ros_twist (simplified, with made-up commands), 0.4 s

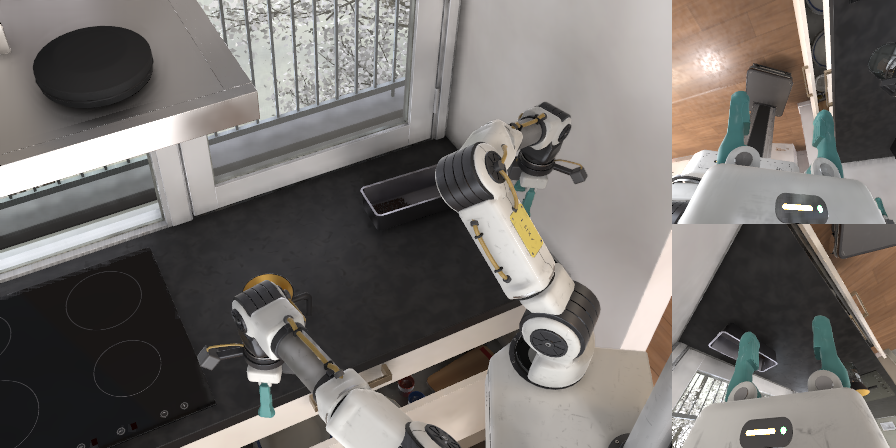R 87 -544 230, 8 0 -100, -5 100 -1, 60. L 503 -35 287, 0 0 -100, 0 -100 0, 72. Camera 318 616 1355, 8 -68 -73, -99 -11 -1

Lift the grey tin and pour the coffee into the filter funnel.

right_twist: {linear: {x: 0.146, y: -0.143, z: -0.093}, angular: {x: -0.05, y: -0.53, z: 0.28}}
right_gripper: {position: 0.040}
left_twist: {linear: {x: 0.000, y: 0.000, z: 0.000}, angular: {x: 0.00, y: 0.00, z: 0.00}}
left_gripper: {position: 0.072}
